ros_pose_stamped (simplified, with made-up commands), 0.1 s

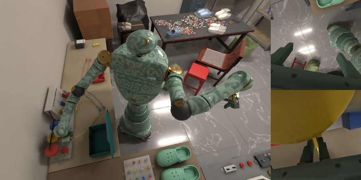R 552 -401 871, 5 -11 -99, -86 -51 2, 14. L 147 505 1305, 0 0 -100, 0 -100 0, 110. Base. Camera 626 173 1943, -54 -17 -82, -32 95 1
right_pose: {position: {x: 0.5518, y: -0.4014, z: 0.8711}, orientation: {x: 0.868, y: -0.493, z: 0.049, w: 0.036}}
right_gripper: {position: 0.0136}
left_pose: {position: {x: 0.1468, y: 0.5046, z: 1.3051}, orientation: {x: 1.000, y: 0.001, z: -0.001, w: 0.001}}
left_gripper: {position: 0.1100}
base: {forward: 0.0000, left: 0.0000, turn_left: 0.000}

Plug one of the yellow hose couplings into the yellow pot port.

right_pose: {position: {x: 0.5598, y: -0.4163, z: 0.8718}, orientation: {x: 0.867, y: -0.492, z: 0.064, w: 0.044}}
right_gripper: {position: 0.0001}
left_pose: {position: {x: 0.1487, y: 0.5021, z: 1.3059}, orientation: {x: 1.000, y: 0.001, z: -0.002, w: 0.000}}
base: {forward: 0.0001, left: 0.0000, turn_left: 0.000}
